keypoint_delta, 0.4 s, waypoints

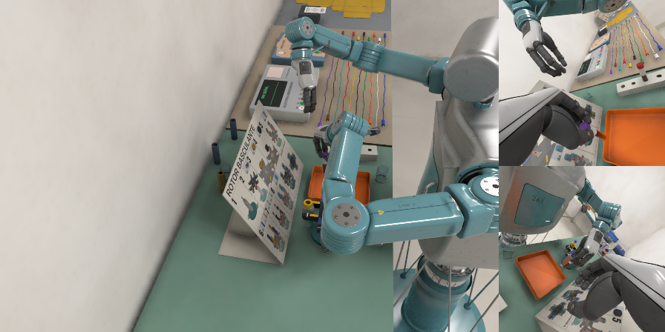R 138 756 1082, -1 100 -1, 5 -1 -100, 32, tips 15 23 124, 24 71 125, 6 70 125. L 179 833 931, 0 100 7, 46 6 -89, 7, tips 16 -34 124, 24 -56 125, 7 -56 125. Base. Camera 1020, -4 68 73, 100 6 0

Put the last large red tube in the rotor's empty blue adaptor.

R635594531495501499509499492t500500500i500500500m500500500 L441472368498499512496500494t501487497i498506498m500506497 B500500500
